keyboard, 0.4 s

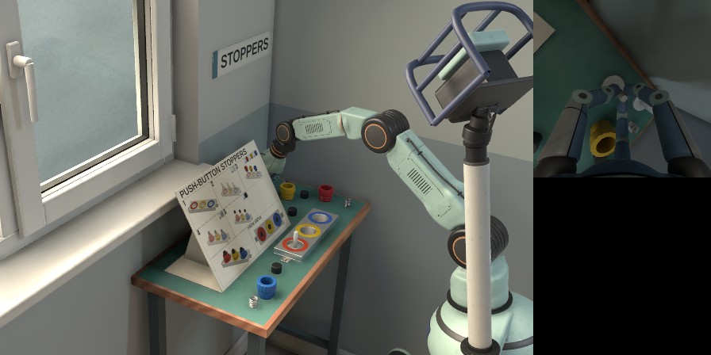R 25 940 1859, -36 88 30, 22 -24 95, 10, tips 0 -12 147, 10 6 147, -13 8 147. Base. Camera 997, 2 44 90, 100 -5 0

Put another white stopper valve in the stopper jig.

> d14 r43 s7 k1 q1 l1 x10 thumb 0 5 -2 index -4 -2 -2 middle 5 -3 -2
